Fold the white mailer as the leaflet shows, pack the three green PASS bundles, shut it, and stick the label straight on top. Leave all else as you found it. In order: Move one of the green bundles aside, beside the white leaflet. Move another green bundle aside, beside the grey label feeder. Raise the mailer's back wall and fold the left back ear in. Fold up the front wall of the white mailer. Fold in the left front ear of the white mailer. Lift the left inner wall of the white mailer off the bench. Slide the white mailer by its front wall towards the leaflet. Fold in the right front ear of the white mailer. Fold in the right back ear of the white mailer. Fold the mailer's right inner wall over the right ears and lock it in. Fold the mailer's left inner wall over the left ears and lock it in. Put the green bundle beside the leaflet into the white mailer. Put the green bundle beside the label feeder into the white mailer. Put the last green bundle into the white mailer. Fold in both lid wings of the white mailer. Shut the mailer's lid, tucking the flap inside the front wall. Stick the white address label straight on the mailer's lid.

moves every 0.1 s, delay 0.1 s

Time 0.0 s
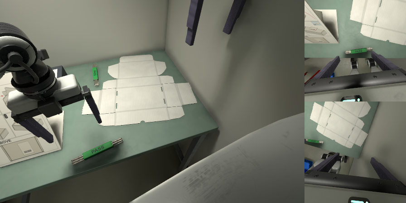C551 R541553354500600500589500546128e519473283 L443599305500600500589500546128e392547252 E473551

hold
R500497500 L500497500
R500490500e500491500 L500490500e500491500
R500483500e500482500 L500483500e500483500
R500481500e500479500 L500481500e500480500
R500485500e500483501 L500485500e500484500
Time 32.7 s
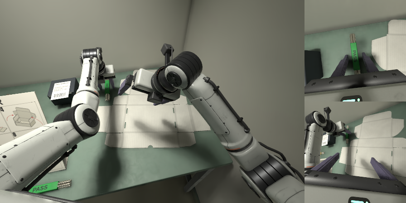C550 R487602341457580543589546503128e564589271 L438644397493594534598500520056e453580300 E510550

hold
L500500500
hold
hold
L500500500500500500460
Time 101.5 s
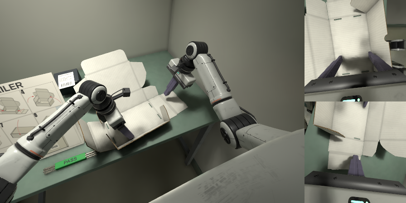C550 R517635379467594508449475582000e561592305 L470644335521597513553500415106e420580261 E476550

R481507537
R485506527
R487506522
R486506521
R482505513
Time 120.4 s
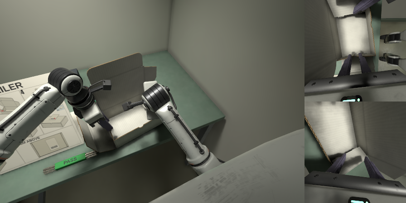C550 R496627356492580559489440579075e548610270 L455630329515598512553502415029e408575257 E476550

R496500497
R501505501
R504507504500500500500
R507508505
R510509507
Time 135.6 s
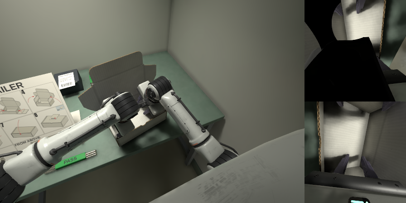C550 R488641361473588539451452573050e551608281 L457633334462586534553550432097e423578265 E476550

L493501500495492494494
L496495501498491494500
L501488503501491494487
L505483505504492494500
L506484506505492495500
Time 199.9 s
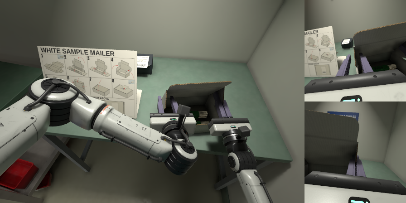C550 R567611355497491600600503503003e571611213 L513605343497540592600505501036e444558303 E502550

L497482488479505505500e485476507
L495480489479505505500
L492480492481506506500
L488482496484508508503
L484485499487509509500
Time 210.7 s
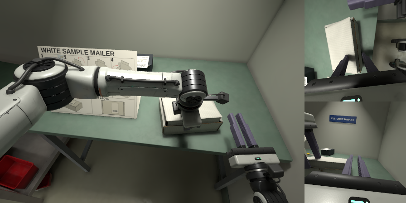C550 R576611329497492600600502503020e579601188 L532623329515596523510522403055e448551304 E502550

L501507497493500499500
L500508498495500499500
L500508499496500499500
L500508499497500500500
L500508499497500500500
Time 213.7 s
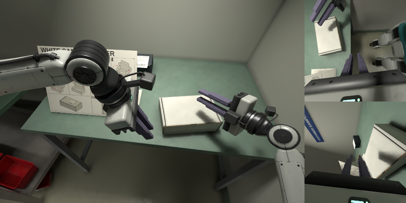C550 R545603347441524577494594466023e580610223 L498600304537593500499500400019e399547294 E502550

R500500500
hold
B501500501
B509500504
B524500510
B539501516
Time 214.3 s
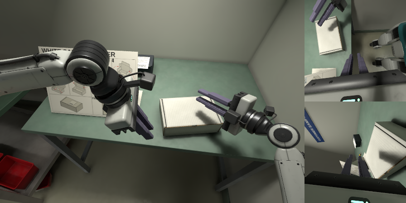C550 R545603347441524577494594467023e580610222 L498600305537593500500501400019e399548294 E502550

B548501520
B550501521
B545501519
B533500514
B517500507
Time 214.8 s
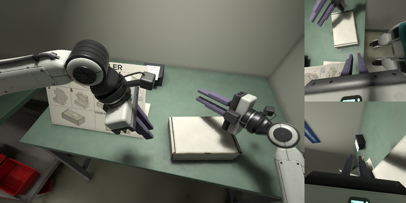C550 R545604347441524577494594466023e580610222 L498600304538593500499500400019e399547293 E502550

hold
hold
hold
hold
hold
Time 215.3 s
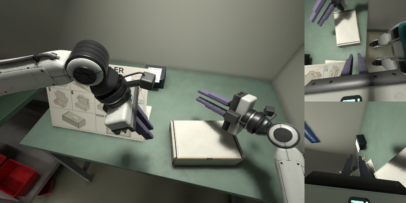C550 R545603347441524577494594466023e580610223 L498600304537593500500500400019e399547294 E502550

hold
R485504514
R470509528
R464510533
R464510533500500500500
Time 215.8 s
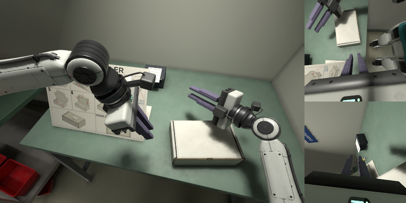C550 R535606357441524577494594466023e574611232 L498600304537593500500500400019e399547294 E502550

R464510532
R465510533
R465510533500500500500
R466511531
R471516527
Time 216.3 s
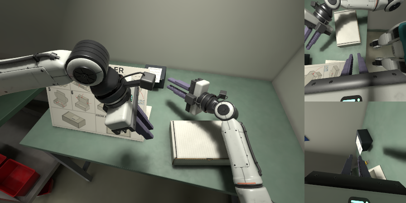C550 R517611373441523577494594467023e564610246 L498600304537593500500500400019e399547294 E502550

R477521523
R485526517
R491527512
R496519507
R498509503
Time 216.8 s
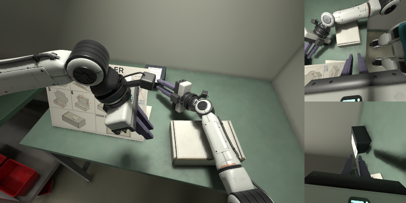C550 R508624383441524577494594467023e558606256 L498600304537593500499500400019e399547294 E502550

hold
hold
hold
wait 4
R496500505
R491501512
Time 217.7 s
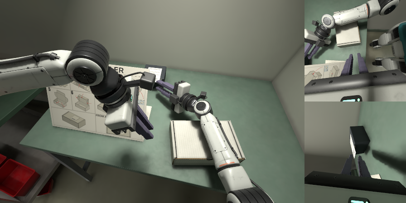C550 R507625383441524577494594467023e558606257 L498600304537593500499500400019e399547294 E502550

R488501515
R489501514
R489501514
R490501514
R494500508
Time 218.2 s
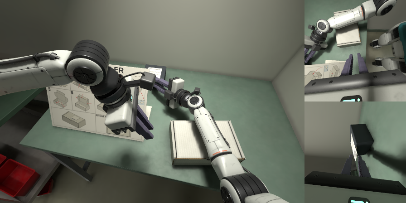C550 R502625391441523577494594467023e554601265 L498600304537593500500500400019e399547294 E502550

hold
R501500500
R501500500500499500496
hold
R500500500500500500500
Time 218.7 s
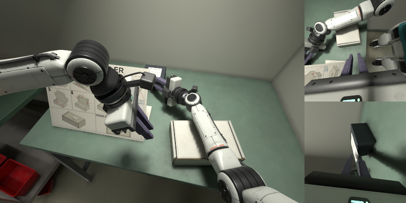C550 R500625393440524577494594467023e553599268 L498600304537593500499500400019e399547294 E502550

hold
hold
R500500500500500500494
hold
R500500500500500500495
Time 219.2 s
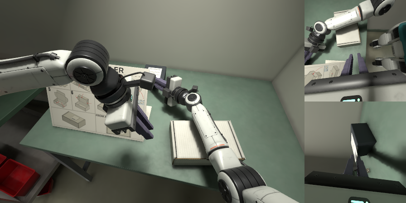C550 R500625393440524577494594467013e553599268 L498600304537593500499500400019e399547294 E502550

hold
R500500500500500500495
hold
hold
hold
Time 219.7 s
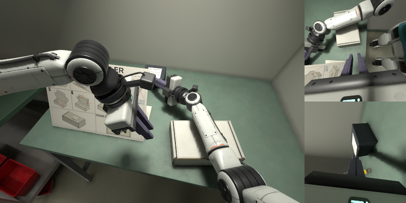C550 R500624393440523577494594467000e553599268 L498600304537593500500500400019e399547294 E502550

R500500499
R500497498
R499493497
R499491496
R500488497
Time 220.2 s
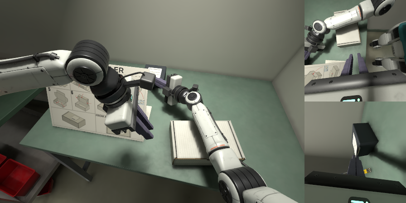C550 R500623392440524577494594467000e553600267 L498600304537593500499500400019e399547294 E502550

R500488498
R499485498
R499482497
R499482497
R500483498
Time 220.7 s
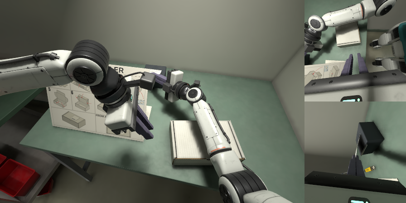C550 R500615391440524577494594466000e553601265 L498600304537593500499500400019e399547294 E502550

R500489499
hold
hold
hold
R510497482500499500500
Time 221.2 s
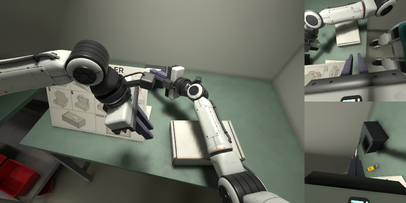C550 R500610390440524577494594466000e553601265 L498600304537593500499500400019e399547294 E502550

R520495464500498500500
R525495458500498500500
R524494458500497500500
R524495458
R524495458500497501500
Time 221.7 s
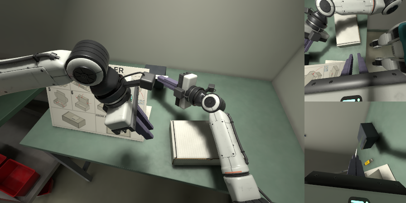C550 R511607371438524575496594466000e562610246 L498600304538593500499500400019e399547294 E502550

R524496459
R523497459500497500500
R523497460500497500500
R523498460501497500500
R522500461500497500500
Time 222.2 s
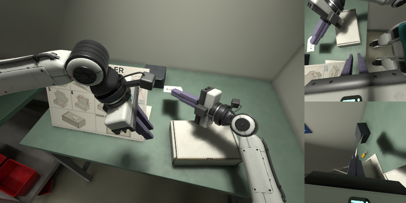C550 R523606351435524572497594466000e572612230 L498600304538593500499500400019e399547294 E502550

R522501462500497501500
R522502462e514493462
R522503463500498500500e512491462 L503500501
R521504463500497500500e512488464 L521501506
R521505464e511487464 L540502513
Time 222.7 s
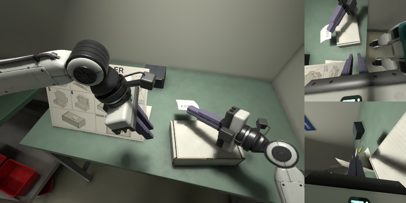C550 R536607327432524569498594466000e583607205 L500600305538593500500500400019e403548296 E502550

R522505464500498500500e508486464 L549502515
R521504464500498500500 L549501515
R520504464500497500500 L548501515
R519504466 L548501515
R512502480 L549501516
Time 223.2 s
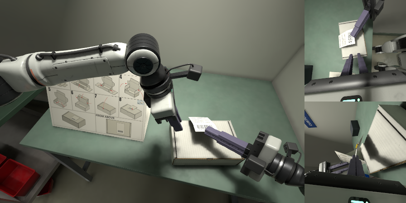C550 R546609309429524567500594466000e585600190 L524601312537593499499500400019e425548304 E502550

R504501494 L548501516
L546502515
L542501514e543495497
R500500500 L528500509e527495497
L512500504
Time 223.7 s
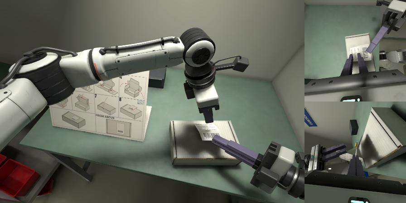C550 R549609304429524566500594466000e585597185 L549602320537593499499499400019e451547305 E502550

hold
hold
hold
R498505500500499500500 L500506500
R497511499500498500500 L500513501
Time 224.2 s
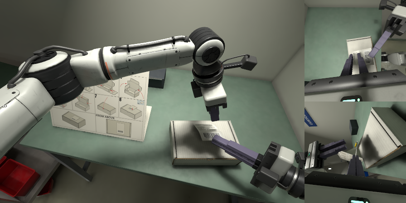C550 R549609304429524566500594466000e585597185 L552602321537593500499500400019e454546304 E502550

R498513498 L500516501
R499513497 L500516500
R499512496 L500516499
R500513496 L500515500
R500513496 L500515500
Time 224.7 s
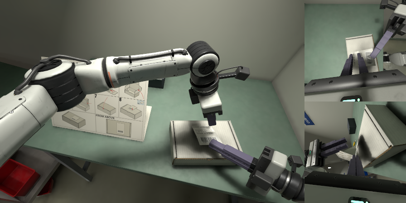C550 R548617302428524565500594466000e583598185 L552611321538593500500500400019e454552303 E502550

R500513497 L500516500
R500513498 L500515500
R500512498 L500515500
R500507499 L500513500
L500512500
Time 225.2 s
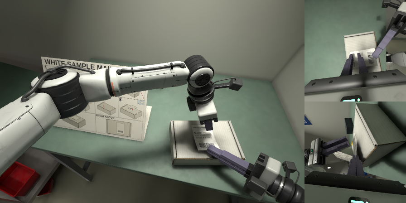C550 R548623301428524565500594466000e580599184 L552620321537593500500500400019e454556302 E502550

L500511500
L500511500
L500511500
L500510500
L500506500
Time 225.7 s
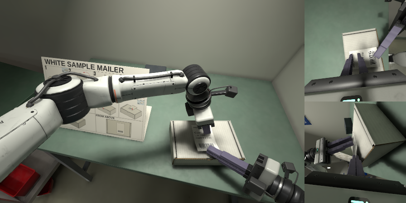C550 R548624301428524565500594466000e581599184 L552626321537593500499500400019e455559301 E502550

hold
hold
hold
R500499500500499500510
R500499500500499500507
R500499500500500500508
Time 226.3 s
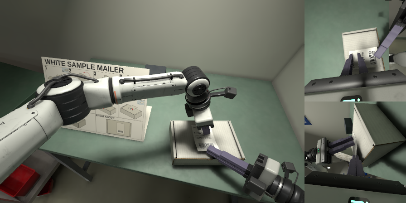C550 R549623301428524565500594466000e581599185 L552626321538593500499500400019e455559301 E502550

R500498500
R500498499
R500499494
R500499488
R501499486
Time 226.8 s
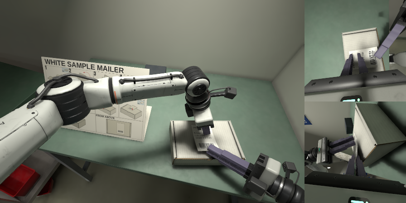C550 R548623299428524565500594466007e580597182 L552626321538593500499500400019e455559301 E502550

R501499487
R501500488
R500500488
R500499493 L500503500
L500502499
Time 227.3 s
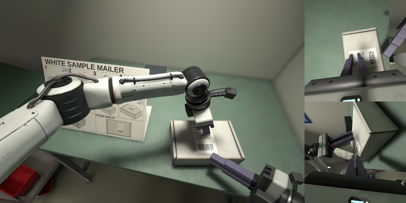C550 R549622293428524565500594466007e578594177 L552626321538593500499500400019e455559301 E502550

L500502494e499498501
L500503488e498498501
L500503484
L500503482
L500503483
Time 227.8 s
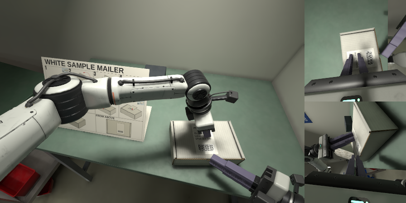C550 R549622292428524565500594466007e578594177 L552626317538593501500501400019e453559302 E502550

L500503483
L500503483
L500503483
L500503483
L500503484
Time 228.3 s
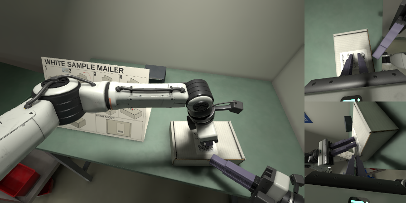C550 R549622292428524565500594466007e578594177 L552626309538593501500502400019e452560302 E502550

L500503489
L500504495
hold
hold
R500493498 L500492502
R501485496500500500506 L499480505
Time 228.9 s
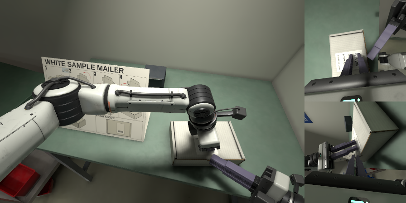C550 R549622292428524565500594466007e578594177 L552627306538593501500501400019e452560301 E502550

R504480496 L497472507
R507475498500500500520 L492473504500500500507
R512469501 L482474500500500500500e482483507
R516466503500500500524 L471475494499500500514e471487506
R517465504 L463476489e464489504
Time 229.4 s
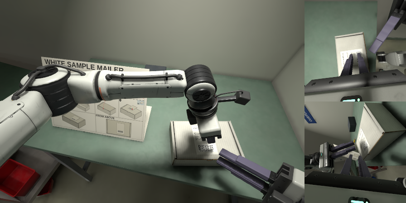C550 R553608291428524565501594466036e585590175 L546612307538593500500500400019e444552305 E502550

R515468504 L459478487500500500515
R510479502 L460479487
R504491501501500501500 L463481488
L476488492
L490495496
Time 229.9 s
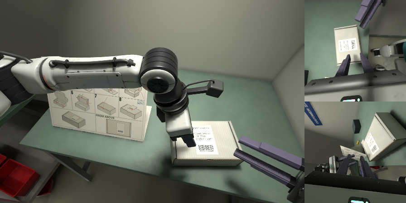C550 R558596292428524565501594466038e590588176 L527601301538592501500501400039e427548305 E502550

L498499499
R501500500
hold
hold
hold
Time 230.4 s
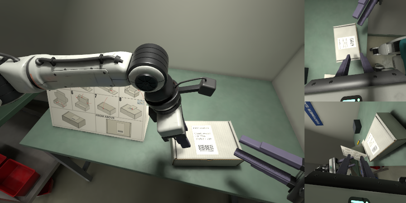C550 R559596292428524565500594466038e590588176 L524600300538593500500500400039e425547304 E502550

hold
hold
hold
hold
hold
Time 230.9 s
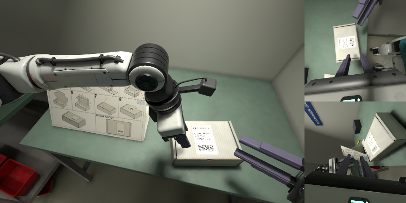C550 R559596292428524565500594466038e590588176 L524600300538593500500500400039e425547304 E502550

done
